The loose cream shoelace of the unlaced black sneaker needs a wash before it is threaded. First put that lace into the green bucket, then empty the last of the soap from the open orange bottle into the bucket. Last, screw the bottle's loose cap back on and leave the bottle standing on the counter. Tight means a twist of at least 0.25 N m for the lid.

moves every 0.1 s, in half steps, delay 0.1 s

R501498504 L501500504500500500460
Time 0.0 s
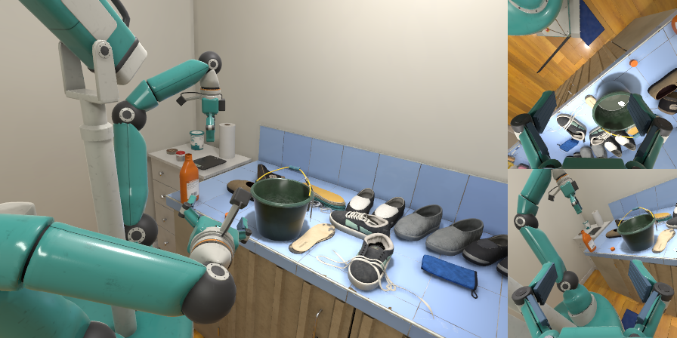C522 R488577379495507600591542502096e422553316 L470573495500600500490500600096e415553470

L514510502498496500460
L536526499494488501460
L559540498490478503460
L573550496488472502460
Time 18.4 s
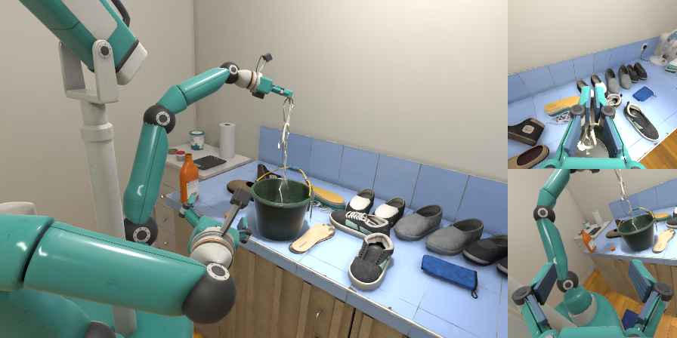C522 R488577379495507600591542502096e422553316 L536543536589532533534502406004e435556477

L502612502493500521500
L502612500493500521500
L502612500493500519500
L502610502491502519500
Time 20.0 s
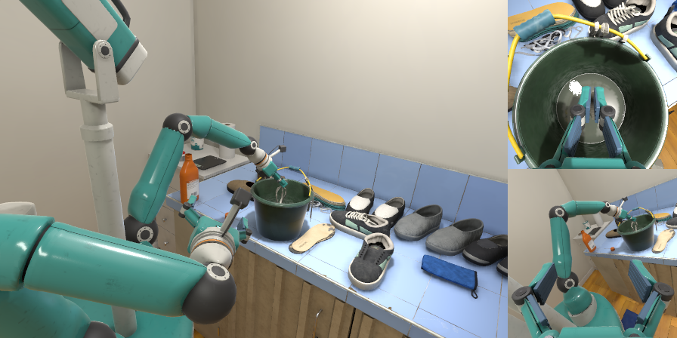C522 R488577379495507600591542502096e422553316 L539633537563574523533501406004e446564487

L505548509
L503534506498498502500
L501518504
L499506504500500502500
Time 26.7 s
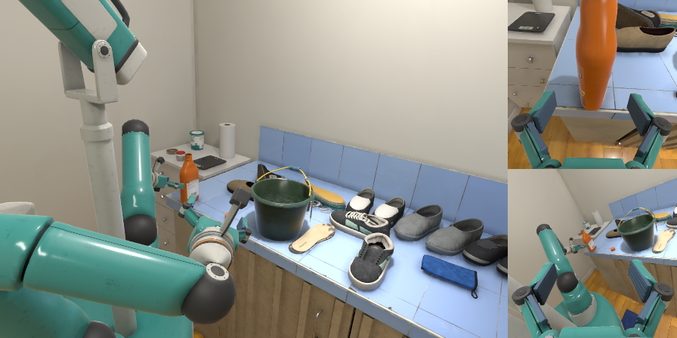C522 R488577379495507600591542502096e422553316 L418655579556542571579500438096e407574501

hold
hold
L516512520
L531522538
L540524546500500502500
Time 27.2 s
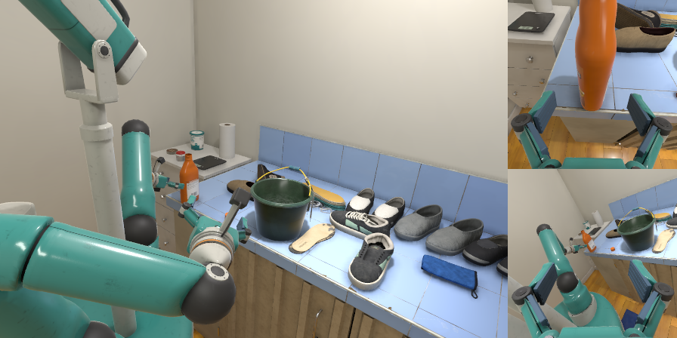C522 R488577379495507600591542502096e422553316 L419656580556542571579500438096e407575502

L538520545
L536514545
L533510543500500500500
L528506536
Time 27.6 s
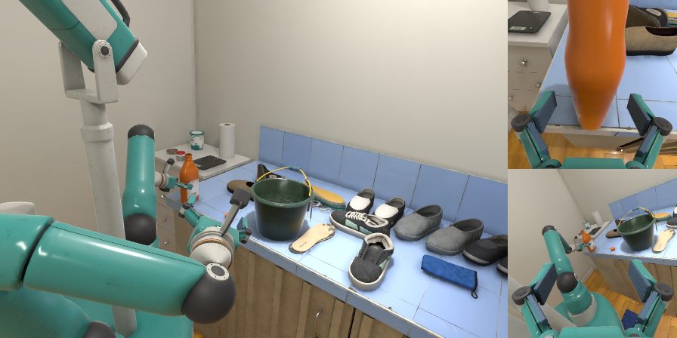C522 R488577379495507600591542502096e422553316 L427660590556542571579500438096e410580507

L521506527
L512502516
hold
hold
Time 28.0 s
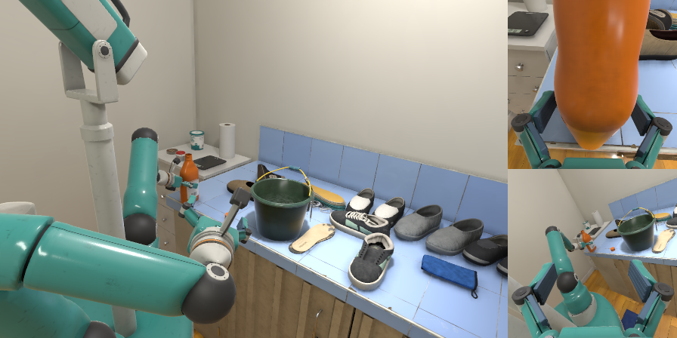C522 R488577379495507600591542502096e422553316 L432662595556542571579500438096e411583510

hold
L500502502500500500460
L502502502500500500460
L502500502500500500460
L502500502
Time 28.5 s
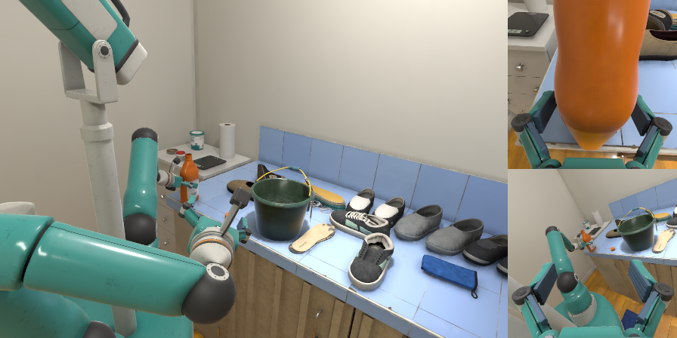C522 R488577379495507600591542502096e422553316 L432662595556542571579500438095e411583510

L502500502500500500462
hold
hold
hold
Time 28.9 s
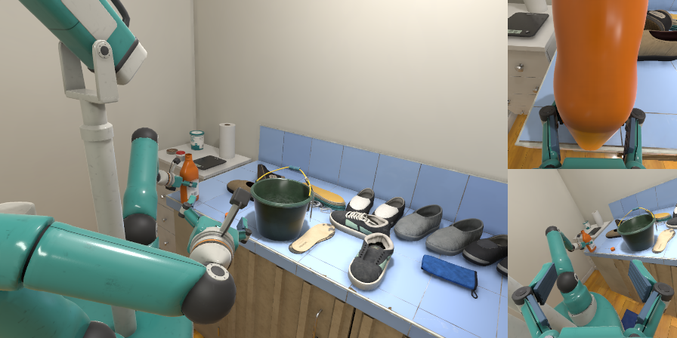C522 R488577379495507600591542502096e422553316 L432661595556542571579500438060e411583510

L502498502
L500484502
L500466502
L500446500
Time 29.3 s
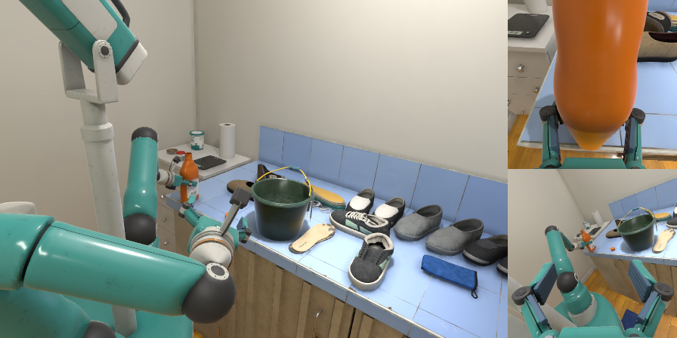C522 R488577379495507600591542502096e422553316 L431659595556542571579500438060e412582509

L508432501500502500500
L532424500504506503500
L559428498507512505500
L583446495511518508500
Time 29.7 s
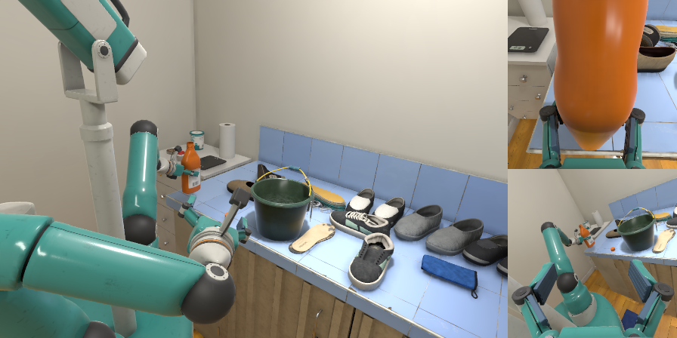C522 R487577379495507600591542502096e422553316 L436644594558542570577502436060e414574503

L602466493513522508500
L608476494515522508500
L608476492515522506500
L606476492513522508500
